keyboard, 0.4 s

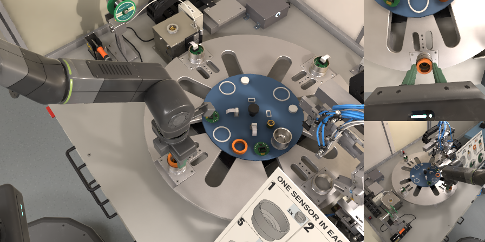R -38 820 386, 0 100 0, 58 0 -81, 38. Base. Camera 877, -2 86 51, 100 3 0

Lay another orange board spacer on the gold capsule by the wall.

> f5 z13
